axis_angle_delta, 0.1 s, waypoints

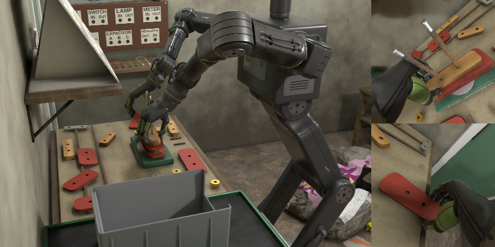R 432 -308 27, 2 0 -100, 96 -28 2, 52, tips 15 10 124, 22 78 125, 4 77 126, -12 74 122, -28 90 109. L 457 55 91, 0 -2 -100, -100 4 0, 25, tips 16 -28 123, 19 -69 125, 4 -68 125, -12 -63 121, -28 -75 110. Base. Camera 701 1181 630, -27 -88 -40, -95 30 -1

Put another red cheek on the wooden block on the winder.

right position: 0.5 -0.7 -0.2; rotation: -0.16 -0.09 0.98 5.0; gripper: 3.7; thumb: -0.2 0.7 0.0; index: 0.0 0.0 0.0; middle: 0.0 -0.3 0.0; ring: 0.0 0.1 0.0; little: 0.0 -0.1 0.0
left position: 0.0 0.0 0.0; rotation: -1.00 0.04 -0.04 0.7; gripper: 1.1; thumb: 0.4 -4.1 -2.0; index: 0.1 2.7 -1.0; middle: 0.1 1.4 -0.5; ring: 0.0 0.2 0.0; little: 0.0 0.0 0.0
base: 0.0 0.0 -0.1
